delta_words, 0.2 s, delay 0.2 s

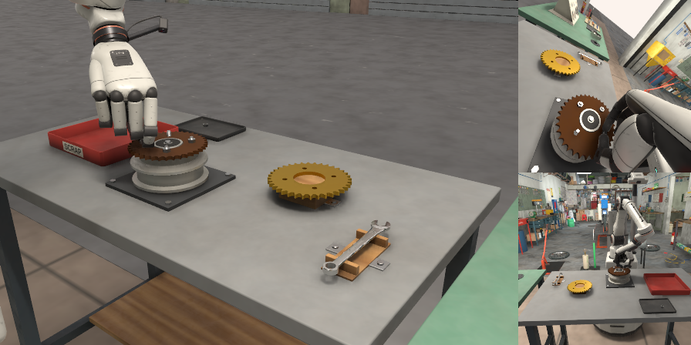R -225 329 911, -1 100 1, 43 1 -90, 0, tips 24 51 154, 26 80 156, 9 61 96, -14 57 86, -30 57 77. Base. Camera 409, -1 39 92, 100 1 0

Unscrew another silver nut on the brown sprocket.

R right 3 up 1 near 2 ccw 49 tipright 1t501504499i500495498m500501495r499501496l500502496 B500500500
